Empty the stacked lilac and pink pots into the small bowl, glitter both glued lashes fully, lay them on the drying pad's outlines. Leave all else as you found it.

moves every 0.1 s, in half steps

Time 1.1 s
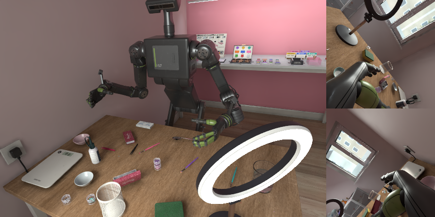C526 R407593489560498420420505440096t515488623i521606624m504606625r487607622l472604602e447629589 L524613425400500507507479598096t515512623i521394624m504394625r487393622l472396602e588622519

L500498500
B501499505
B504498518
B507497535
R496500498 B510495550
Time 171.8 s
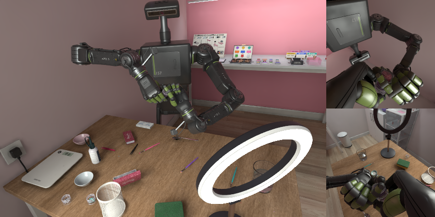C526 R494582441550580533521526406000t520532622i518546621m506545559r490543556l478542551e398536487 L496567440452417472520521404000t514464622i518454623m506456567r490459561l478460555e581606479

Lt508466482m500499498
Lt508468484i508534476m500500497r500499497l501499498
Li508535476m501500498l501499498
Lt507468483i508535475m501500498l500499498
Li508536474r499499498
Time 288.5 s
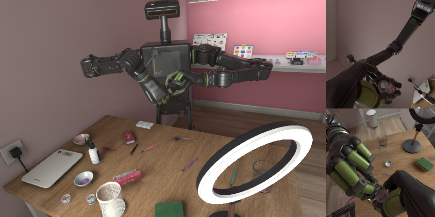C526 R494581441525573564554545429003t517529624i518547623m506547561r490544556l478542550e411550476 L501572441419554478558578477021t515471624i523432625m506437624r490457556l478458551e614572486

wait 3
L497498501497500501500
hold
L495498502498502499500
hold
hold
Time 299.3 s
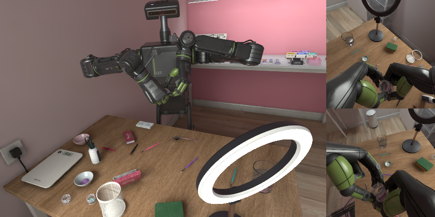C526 R494582441525573564553545428002t518530623i517547623m506546561r490544556l478542550e411550476 L499573441430571500450450571019t516470624i523432625m506439623r490457556l478458551e591548467

hold
hold
hold
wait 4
Lt500466485m501503501
hold
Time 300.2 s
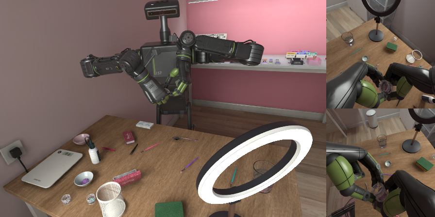C526 R494582441525573564553545428002t518530623i517547623m506546560r490544556l478542550e411550476 L499573441430571500450450571019t515470624i523432625m506439623r490457556l478458551e591548467

hold
hold
hold
hold
Lt506469486
hold
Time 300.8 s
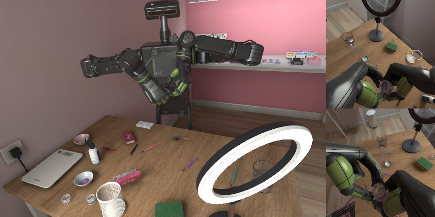C526 R494581441525573564553545428002t518530623i518547623m506546561r490544556l478542550e411550476 L499573441430571500450450571016t510468623i523432625m506440623r490457556l478458551e592548467

hold
hold
Lt507469486
hold
hold
Lt508468486i498524491m500501501
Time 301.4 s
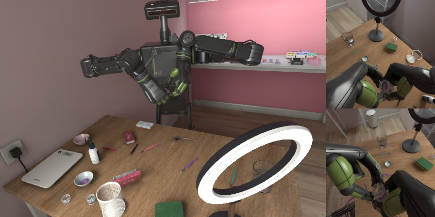C526 R494581441525572564553545428002t518530623i517547623m506546561r490544556l478542550e411550476 L499573441430571500450450571016t511468623i523432625m506440623r490457556l478458551e591548467

hold
hold
hold
Lt509468485
hold
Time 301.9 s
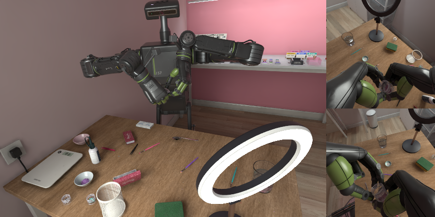C526 R494581441525572564553545428002t518530623i517547623m506546561r490544556l478542550e411550476 L499573441430571500450450571016t511468623i524433625m506440623r490457556l478458551e592548467

hold
Lt510468485
hold
hold
hold
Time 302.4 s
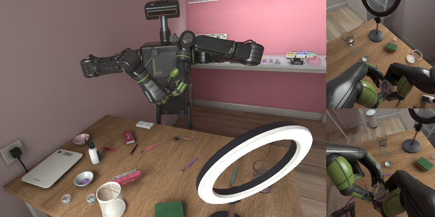C526 R494581441525572564553545429002t518530623i518547623m506546561r490544556l478542550e411550476 L499573441430571500450450571016t512468623i524432625m506440623r490457556l478458551e592548467

Lt511468485i496525490
hold
hold
hold
hold
hold
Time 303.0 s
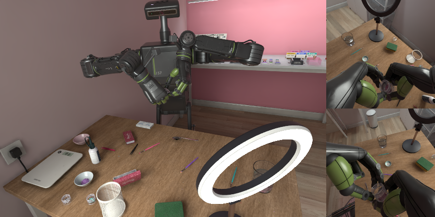C526 R494581441525572564553545429002t518529623i517547623m506546561r490544556l478542550e411550476 L499573441430571500450450571016t513468623i524432625m506440623r490457556l478458551e592548467

hold
L499498502500500500500t512467485m500501502
hold
hold
hold
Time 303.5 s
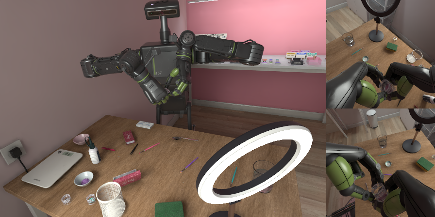C526 R494581441525572564554545429002t518530623i518547623m506547561r490544556l478542550e411550476 L499573441430572500450451571017t514468624i524432625m506440625r490457556l478458551e592548467

hold
Lt509471487i496521492m500502499
Lt504487497i498509498m500501500
Lt500501500i500499500m500499500
Lt500503500i501498500m500497500
